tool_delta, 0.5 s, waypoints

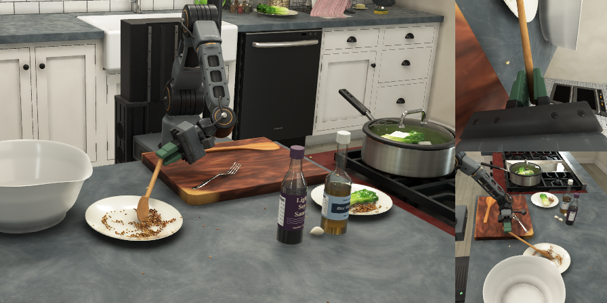R -134 636 1744, -78 41 -47, -37 -91 -17, 11. Camera 1638, 2 33 94, 100 -5 0

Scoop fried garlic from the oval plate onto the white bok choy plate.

R514488486521500518489
